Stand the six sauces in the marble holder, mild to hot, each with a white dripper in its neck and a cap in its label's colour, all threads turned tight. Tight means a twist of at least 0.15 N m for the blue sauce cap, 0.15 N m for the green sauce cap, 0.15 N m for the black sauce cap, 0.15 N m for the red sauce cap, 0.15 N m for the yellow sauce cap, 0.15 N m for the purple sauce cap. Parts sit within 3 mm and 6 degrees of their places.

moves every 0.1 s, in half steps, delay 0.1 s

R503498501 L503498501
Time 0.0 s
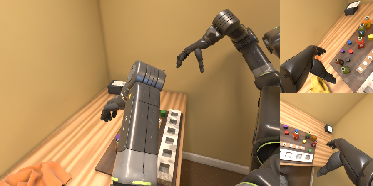C529 R560557411500600500423500564096t515488623i521606624m504606625r487607622l472604602e639532441 L484580343500600500577500436096t515512623i521394624m504394625r487393622l472396602e495569258

hold
Ri501500500r500489501l500498501 L502498499
Ri502500500m501500500r500458494l502476507
Ri502500500m502500500r502437467l506446496
Rm502500500r503451448l507440468
Rl505463455
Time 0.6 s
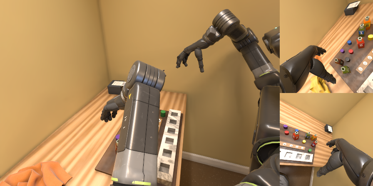C529 R560557411500600500423500564096t515488623i523605624m505606625r488561612l474575609e639532441 L483580343501600500577499436096t515512623i521394624m504394625r487393622l472396602e495569258

Rl501490466
hold
Ri500498501r500501495l500501494
R491504505500502500500t500506501i500491501m500494500 L495490508504500507500
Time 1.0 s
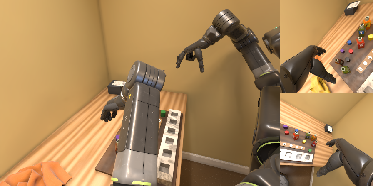C529 R560557411500600500423500564096t515488623i523606624m506606625r490539570l478538563e639532441 L483580343501600500577499436096t515512623i521394624m504394625r487393622l472396602e495569258

R474510516500504500500t500511501i500486501m500488500 L481476519511500514500
R455528527500506500500t500512501i501488500m500488500r500500499 L468464529518500522500
R442548535500508500500t500513500i501490500m500488500 L460456534524500528500
R435568539500508500500t500512500i500489500m500488500 L459446536527500533500
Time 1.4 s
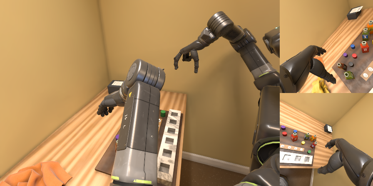C529 R555559414500600500425501566080t515498624i523592626m506595625r490540566l479539560e636533441 L479576346492599507577511437096t515512623i521394624m504394625r487393622l472396602e495569259

R435574539501508502500t500513500i500490500m500488500e460526508 L459436536529500536500
R437580538501508502500t500504500i500499500m500498500 L461424535532500537500
R438582537501510502500t501515499i500495499m500494499r500500498l500501498 L462418534533500539500
R438586537499510503500t500503500i500498500m500496500r499500500l501500500 L466412530534500540500
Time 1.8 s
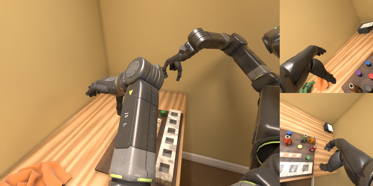C529 R542573421501600500429501570055t515511624i524581626m506583625r490540566l479539560e627539443 L470565354471593524571537441096t515512623i521394624m504394625r487393622l472396602e495569260

R438586537499508503500t500507499i499494499m500494499r500500499l501500500 L471408525535500542500e499500503
R445586536501508502500t499496500i500500501m500499500r500500501l500500501 L479406520534500540500e499500503
R450584533501508502500i500501500 L485408514533500539500e499502505
R459572525 L494412509531500535500
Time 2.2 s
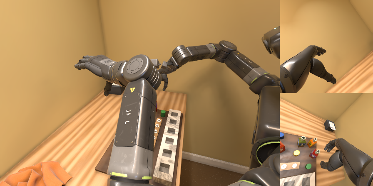C529 R527593430501600499434501575044t515519624i523577625m506578625r490540565l479539559e617548444 L461544361445570546554572456096t515512623i521394624m504394625r487393622l472396602e494570261

R473560517501504502500 L498420504528500535500
R486540511 L501426502526500531500
L504438500522500524500
L506456499515500517500
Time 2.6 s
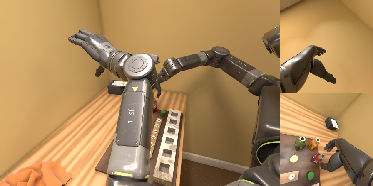C529 R520607434501600500436501577048t515515624i524579625m506579625r490540566l478539560e611554444 L459526363431544557534590472096t515512623i521394624m504394625r487393622l472396602e494571263

hold
L503494501502500503500
L503498501
hold
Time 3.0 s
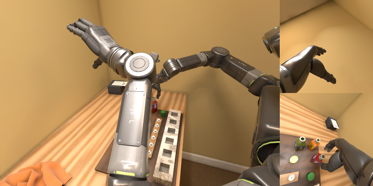C529 R520607434500600500436500577048t515515624i524579625m506579625r490540566l478539560e611555444 L459520363428535560527594478096t515512623i521394624m504394625r487393622l472396602e493572264

hold
hold
L504494500
R504496500 L506494499
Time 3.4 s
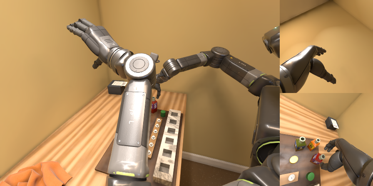C529 R520607434500600500436500577048t515515624i524579625m506579625r490540566l478539560e611555444 L459521363428534560526594478096t515512623i521394624m504394625r487393622l472396602e493572264

hold
L504496500
hold
hold
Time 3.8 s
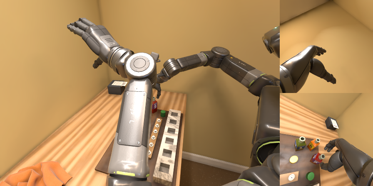C529 R521607434500600500436500577048t515515624i524579625m506579625r490540566l478539560e611555444 L459520363428534560526594478096t515512623i521394624m504394625r487393622l472396602e493571264

R503514501e497502499
R501532502497502499500e496508500
R503546501
R503546501
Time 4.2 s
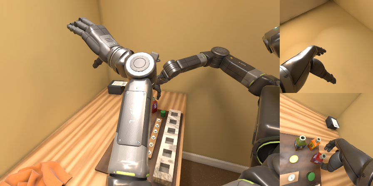C529 R520610434500600499436501577048t515515624i524579625m506579625r490540566l478539560e611555444 L459520363428534560526594478096t515512623i521394624m504394625r487393622l472396602e493571264

R503542501
R502532499t500503500i500497500m500498500
R502520499t500505500i500495500m500496500
R503510501m500496500
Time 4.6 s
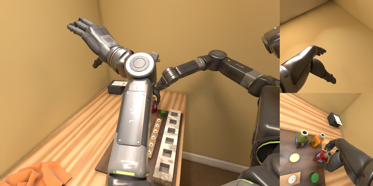C529 R520618434501600499437502577048t515515624i524579625m506579625r490540566l478539560e610560445 L459520363428534560526594478096t515512623i521394624m504394625r487393622l472396602e493571264

Rt501506500r500500499l500500499
Rt500501500r500499500l501500500
Rt500505500i500497500m500497500r500500499l501500500
Rt500499500i500499500m500499500r500500501
